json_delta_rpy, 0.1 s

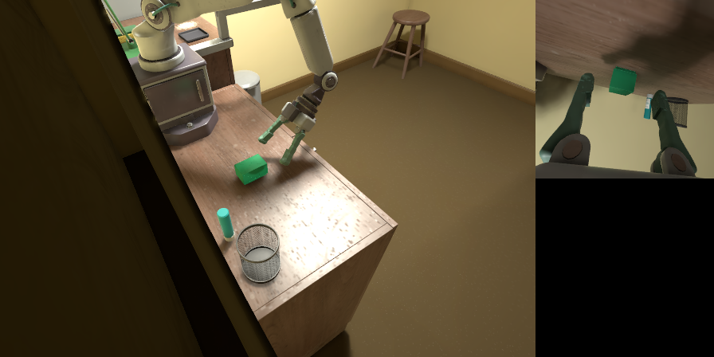R 341 145 56, 0 -74 -67, 100 1 -1, 90. Camera 838 -151 572, -60 32 -74, 53 85 -6

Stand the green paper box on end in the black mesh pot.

{"arm": {"position": {"x": 0.2, "y": -6.0, "z": -8.5}, "grip": 0.67}}
